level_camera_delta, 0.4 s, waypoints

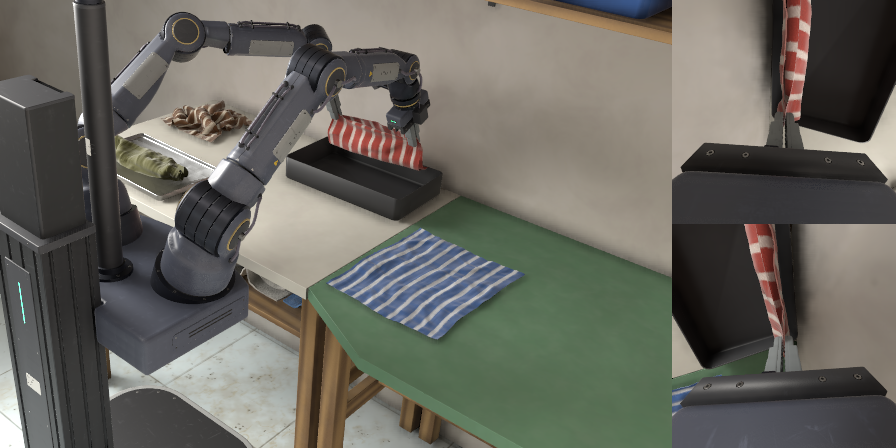R 238 764 1813, 27 91 33, 57 -42 70, 3. L 49 763 1953, 28 90 33, -57 43 -70, 3. Base. Camera 919, 3 49 87, 100 -7 0

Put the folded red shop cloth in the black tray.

R517536515503501498497 L516536516503500498497 B500500500
